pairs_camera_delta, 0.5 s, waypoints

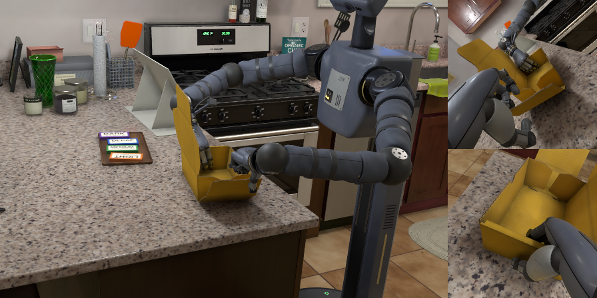R -53 50 1883, 26 85 46, 27 40 -88, 5, tips 18 37 123, 21 56 124, 4 57 124, -12 57 121, -29 56 110. L 59 81 1497, -21 69 69, 25 72 -65, 28, tips 16 -17 107, 16 -77 107, 6 -43 74, -10 -40 66, -21 -39 59. Base. Camera 735, 6 -93 -35

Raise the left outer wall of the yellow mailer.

R: position x=+2 y=+14 z=+9 rotation rx=+0.8 ry=+1.2 rz=-1.7 grip=-5 thumb thumb_x=-2 thumb_y=+14 thumb_z=-5 index index_x=+0 index_y=-6 index_z=-2 middle middle_x=+0 middle_y=-1 middle_z=+0 ring ring_x=+1 ring_y=-1 ring_z=-1 little little_x=+1 little_y=+0 little_z=+0 | L: position x=+17 y=+68 z=-26 rotation rx=+2.1 ry=-1.5 rz=+1.9 grip=+1 thumb thumb_x=+0 thumb_y=+0 thumb_z=-1 index index_x=+0 index_y=+0 index_z=+0 middle middle_x=+1 middle_y=-1 middle_z=+0 ring ring_x=+0 ring_y=+0 ring_z=+0 little little_x=+0 little_y=+0 little_z=+0 | base forward=+0 left=+0 turn_left=+0.0
